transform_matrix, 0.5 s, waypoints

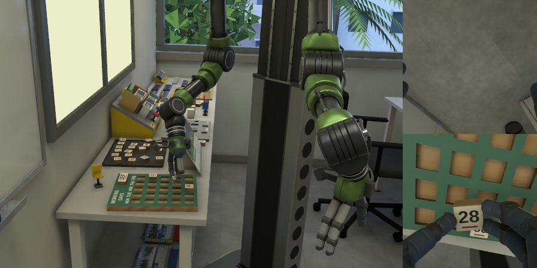R 342 -94 87, -1 -2 -100, -41 -91 3, 25, tips 0 -22 144, 12 20 146, -12 20 147. L 442 594 234, 0 0 -100, -100 0 0, 126, tips 0 75 145, 12 -74 147, -12 -74 147. Base. Camera 1198 956 720, -64 -69 -33, -74 67 3
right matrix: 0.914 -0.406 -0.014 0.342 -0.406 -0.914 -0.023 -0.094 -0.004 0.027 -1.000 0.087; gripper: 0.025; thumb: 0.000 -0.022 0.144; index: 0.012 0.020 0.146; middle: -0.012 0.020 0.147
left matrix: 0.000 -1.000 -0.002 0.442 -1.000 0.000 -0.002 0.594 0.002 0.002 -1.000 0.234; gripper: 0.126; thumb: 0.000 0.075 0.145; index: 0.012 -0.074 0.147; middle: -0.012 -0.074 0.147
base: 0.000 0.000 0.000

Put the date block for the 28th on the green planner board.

right matrix: 0.765 -0.644 -0.002 0.350 -0.644 -0.765 -0.004 -0.016 0.001 0.005 -1.000 0.071; gripper: 0.011; thumb: 0.000 -0.013 0.141; index: 0.012 0.012 0.144; middle: -0.012 0.011 0.144
left matrix: 0.000 -1.000 -0.003 0.442 -1.000 0.000 -0.001 0.594 0.001 0.003 -1.000 0.234
